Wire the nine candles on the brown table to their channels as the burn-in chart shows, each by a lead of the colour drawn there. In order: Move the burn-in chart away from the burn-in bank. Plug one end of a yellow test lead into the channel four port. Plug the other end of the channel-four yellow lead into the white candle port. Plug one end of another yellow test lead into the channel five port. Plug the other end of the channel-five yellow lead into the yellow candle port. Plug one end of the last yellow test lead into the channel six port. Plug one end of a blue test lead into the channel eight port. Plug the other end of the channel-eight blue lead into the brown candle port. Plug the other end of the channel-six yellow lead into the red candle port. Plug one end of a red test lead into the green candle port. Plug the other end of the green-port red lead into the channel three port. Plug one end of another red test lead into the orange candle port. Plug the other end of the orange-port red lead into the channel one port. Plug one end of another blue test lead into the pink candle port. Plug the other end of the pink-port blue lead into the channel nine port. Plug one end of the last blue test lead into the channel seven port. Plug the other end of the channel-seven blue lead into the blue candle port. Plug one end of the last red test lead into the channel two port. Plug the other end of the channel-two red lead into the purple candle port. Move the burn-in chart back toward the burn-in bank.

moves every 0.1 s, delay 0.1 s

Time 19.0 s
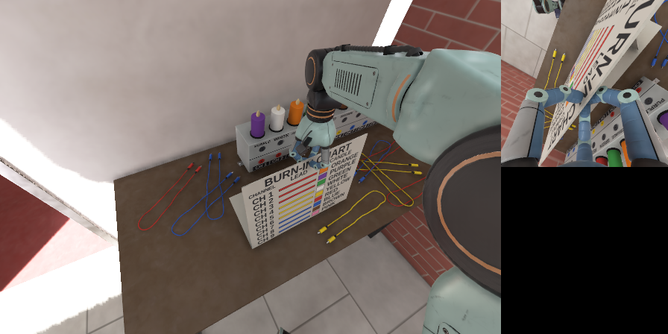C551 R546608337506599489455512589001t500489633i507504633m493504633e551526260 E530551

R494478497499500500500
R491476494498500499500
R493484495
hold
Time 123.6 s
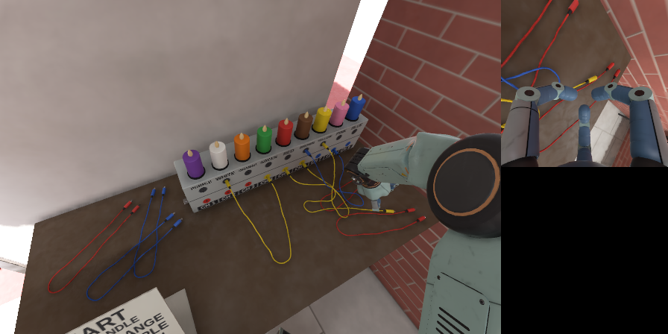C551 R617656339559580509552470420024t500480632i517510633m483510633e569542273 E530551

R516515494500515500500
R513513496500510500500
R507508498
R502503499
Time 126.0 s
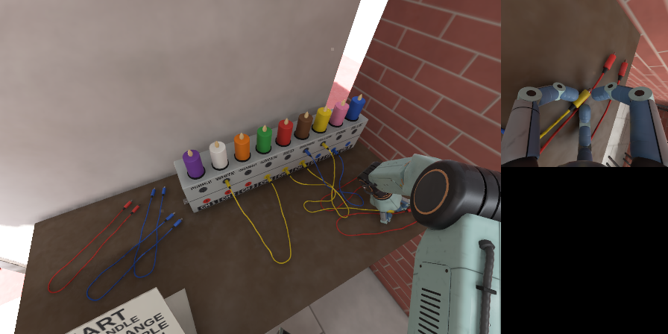C551 R637676335560580495531470410022t500482632i517510633m484510633e581563282 E530551

R491503501m497499500
hold
hold
Rt500497502m497499501
Rt500503501i496497500m502497501
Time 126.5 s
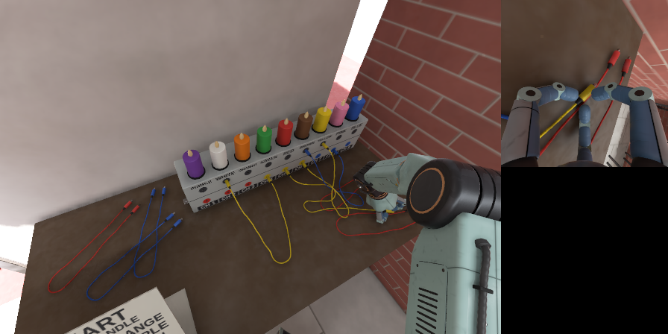C551 R634676335560580495531470410022t500481632i517510633m484510632e579562283 E530551

Rt500504501m503498501
R499504499t500505500i496498500m504497500
Rt500505500i496498500m504497500
Rt500504500i496498500m504497500
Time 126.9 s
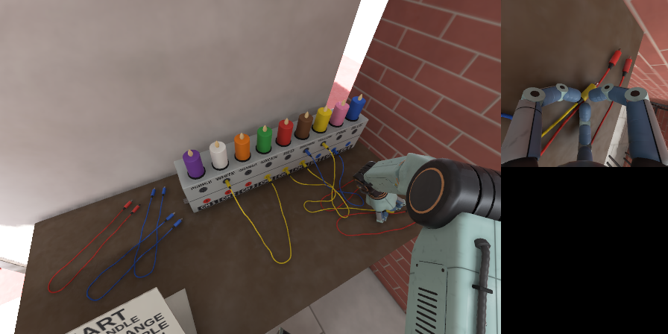C551 R634676335560580495531470410014t500486633i513508633m487508632e579562282 E530551

Rt500504500i496498500m504497500
Rt500504500i496497500m504497500
Rt500501499i499499499m500499499
Rt500504497i494497496m505496496
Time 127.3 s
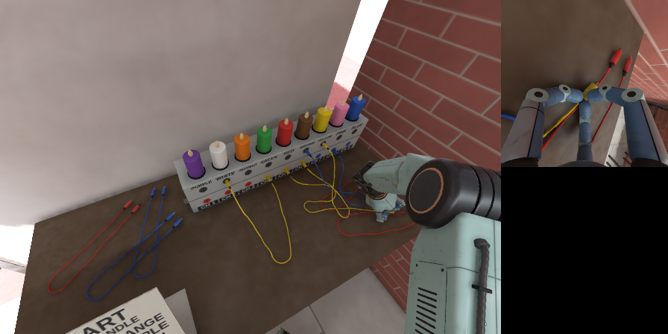C551 R634676335560580494531470410007t500489634i511506633m490507633e579562282 E530551

Rt500505497
Ri494497497
R501499500
R501496500
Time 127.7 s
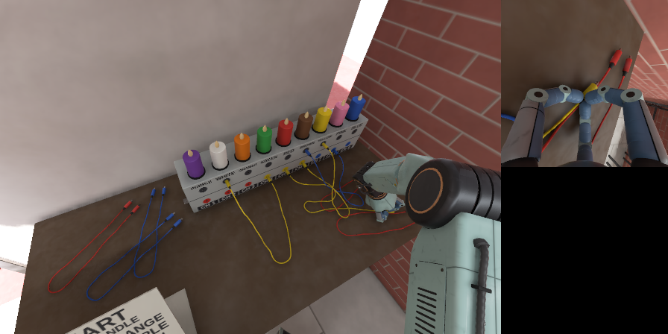C551 R634677335560580494531470410005t500489633i508505631m491507633e579563283 E530551

R501492500t500504497m505496496
R500488499t500505496i497498498m506495495
R499485500i497498498m507495495
R499482500t500505497i496498498m507494495
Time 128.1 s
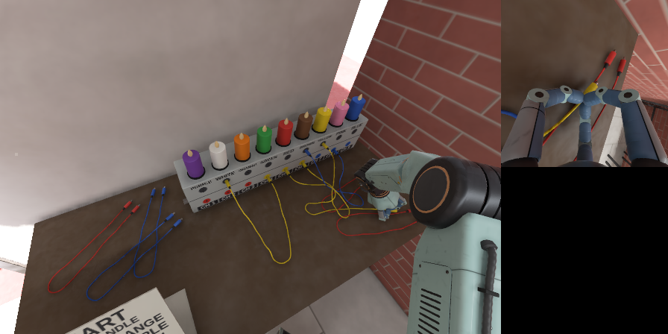C551 R634673335560580494531470410002t500490633i506504630m491506632e578560281 E530551

R500483500t500506496i496497497m508494494
R500484500
R500491500t500507495i494497496m509493492
R500497500
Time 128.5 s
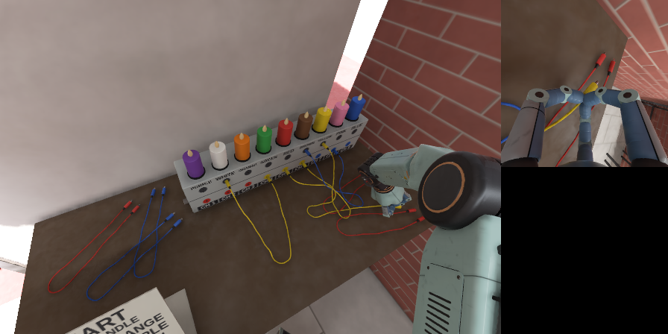C551 R634666335560580494532470410001t500491633i505503630m492506633e578555279 E530551

Rt500508494i493496495m511492491
hold
R500498500t500509493i492495494m512492490
R499488500501500500500t500510493m513491489
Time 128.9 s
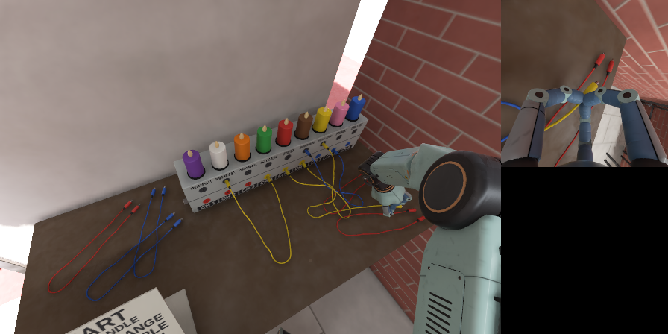C551 R634665335560580494531470410001t500491633i505503630m492506633e578555279 E530551

R498476500503499499500i491494493
R495463500504496496500t500511492i490494492m514490488
R490454501504493494500
R482453503504487491500t500512491i489493491m516490486
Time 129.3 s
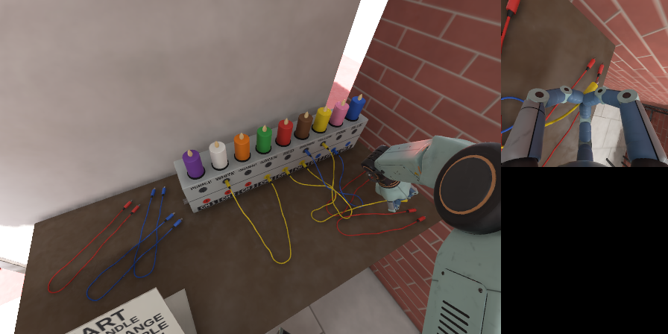C551 R632653335563578500534473410001t500491633i505503630m492506633e575547275 E530551

R476458504504481487500
R472467505505477487500
R471476506505475489500
R470484506504474491500t500514490i487492489m517489484
